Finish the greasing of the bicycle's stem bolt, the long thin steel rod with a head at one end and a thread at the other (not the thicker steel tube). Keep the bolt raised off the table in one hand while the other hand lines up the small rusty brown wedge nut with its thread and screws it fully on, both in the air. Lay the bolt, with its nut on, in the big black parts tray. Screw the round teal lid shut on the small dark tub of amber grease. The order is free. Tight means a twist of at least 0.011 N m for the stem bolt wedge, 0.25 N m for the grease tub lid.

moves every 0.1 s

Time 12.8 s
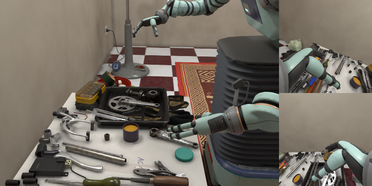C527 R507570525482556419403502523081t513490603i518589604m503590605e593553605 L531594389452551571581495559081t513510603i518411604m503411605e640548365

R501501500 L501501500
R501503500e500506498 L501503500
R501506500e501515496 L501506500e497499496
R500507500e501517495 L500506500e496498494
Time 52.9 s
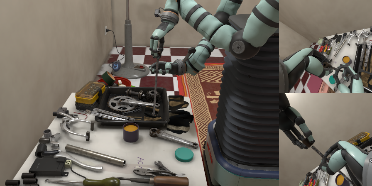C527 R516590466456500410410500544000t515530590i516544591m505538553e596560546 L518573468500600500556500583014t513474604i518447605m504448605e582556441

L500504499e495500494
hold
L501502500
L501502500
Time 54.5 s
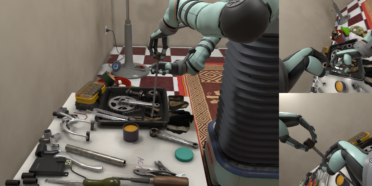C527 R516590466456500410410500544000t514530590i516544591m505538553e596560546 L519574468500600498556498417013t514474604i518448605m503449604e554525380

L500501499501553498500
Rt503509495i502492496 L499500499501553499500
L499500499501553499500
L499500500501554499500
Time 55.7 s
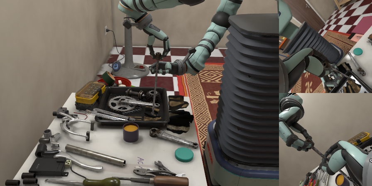C527 R516590466456500410410500544000t515530589i516545592m505538553e596560546 L518574467500600500404500526013t514473604i518448605m503448605e534512417

L500500501499554500500
L500500501500554500500
L501501501500554500500e499495513
L501501501500554501500e497490508
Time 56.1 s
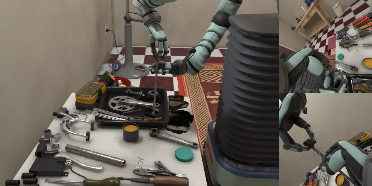C527 R516590466456500410410500544000t515530589i516545592m505538553e596560546 L517574468500600501454500589013t514473604i518448605m503448605e533509426

L501500501499552501500e498491501
L501500501499547500500e498494497
L501501500500538500500
Rt502508497i502491494 L501501500500521500500
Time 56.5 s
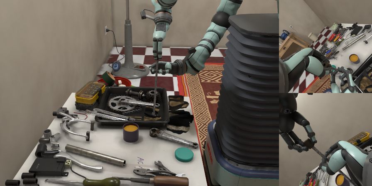C527 R516590466456500410410500544000t515530589i516545592m505538553e596560546 L517574468500600500516500599013t514473604i518448605m503448605e532507424

L501501500500507500500
Lt499488496i499508497m501505498
Lt499491497i499506498m501504499
hold
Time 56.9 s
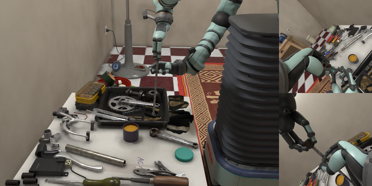C527 R516590466456500410410500544000t515530590i516545592m505538553e596560546 L517574468500600500518500598014t513474604i518448605m504448605e533508423

hold
Le503508499
Lt500493499i499504499m500503499e504512498
Lt500498500i500501500m500501500
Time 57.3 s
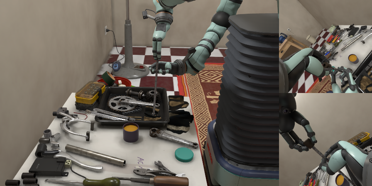C527 R516590466456500410410500544000t515530590i516545592m505538553e596560546 L517574468500600500518500598014t513475604i518448605m504448605e534511423

Lt500501500i500499500m500499500
Lt500501500i500498500m500498500
Lt500502500i500498500m500498500
Lt500502500i500497500m500497500
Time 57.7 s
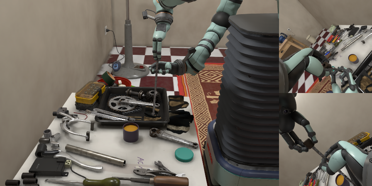C527 R516590466456500410410500544000t515530590i516545592m505538553e596560546 L517574468500600500518500598019t513477604i518445605m504446606e534511423

Lt500507500i500493500m500492500
Lt500509500i500491500m500490500
hold
hold
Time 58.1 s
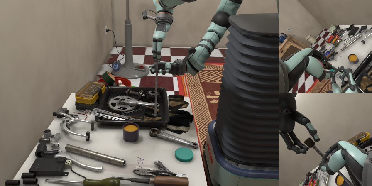C527 R516590466456500410410500544000t516530590i516545592m505538553e596560546 L517574468500600500518500598036t513485604i518437605m504436606e534511423

hold
hold
hold
hold
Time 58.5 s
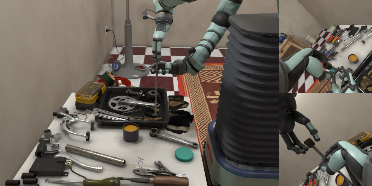C527 R516590466456500410410500544000t516530590i516545592m505538553e596560546 L517574468500600500518500598037t513486604i518436605m504435606e534511423

L501500500500495500500
L501500499500481500500
L501501499500466500500
L501500500500455500500
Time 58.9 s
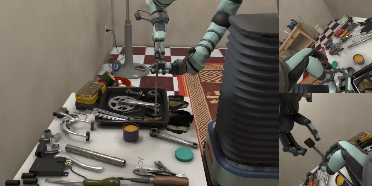C527 R516590466456500410410500544000t516530590i516545592m505538553e596560546 L518574468500600500481500598037t513486604i518436605m504435606e533508426

L502500500500450500500
L502500500500448500500
L501500500500447500500
L501500499500447500500
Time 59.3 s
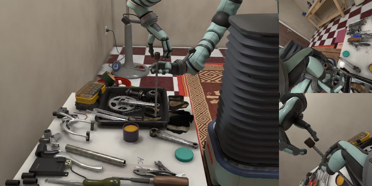C527 R516590466456500410410500544000t516530590i516545592m505538553e596560546 L518574468500600499416500554037t513486604i518436605m504435606e532505426

L502500500500447500500
Rt500508497i502490494 L502500500500447500500
L502501500501447500500
L501501500501448500500
